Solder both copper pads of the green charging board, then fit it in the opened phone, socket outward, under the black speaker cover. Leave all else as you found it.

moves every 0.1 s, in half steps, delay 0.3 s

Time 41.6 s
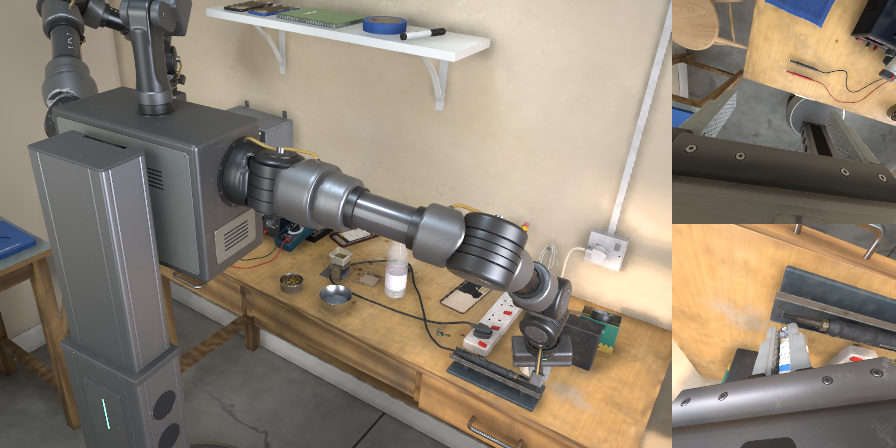C528 R614724496521593531403517515012e561618447 L386659669500600500586500449110e339563636

hold
hold
hold
hold
hold
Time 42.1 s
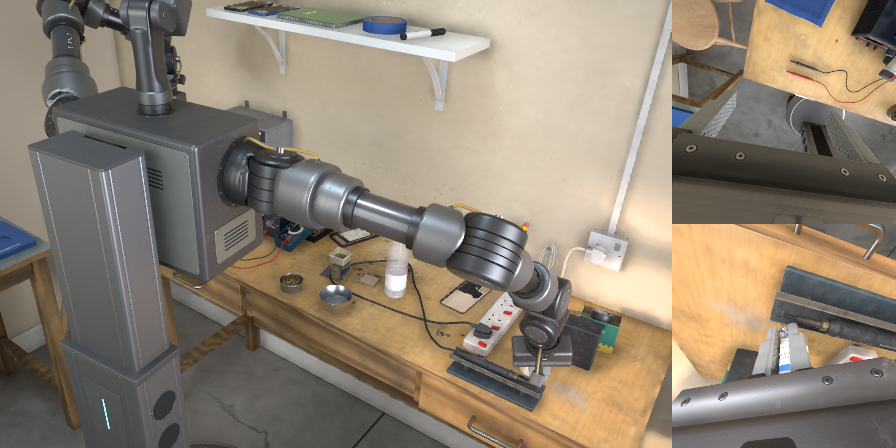C528 R614724496521593531403517515012e561618447 L386659669500600500586500449110e339563636

hold
hold
hold
hold
hold
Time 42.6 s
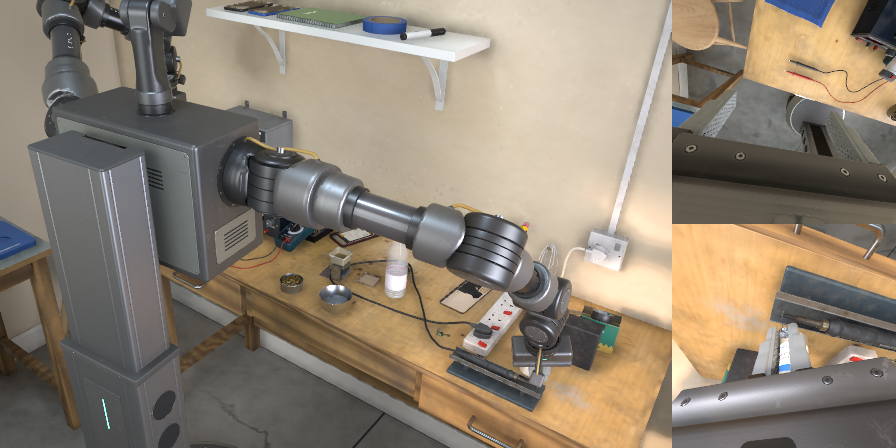C528 R614724496521593531403517515012e561618447 L386659669500600500586500449110e339563636

hold
hold
hold
hold
hold
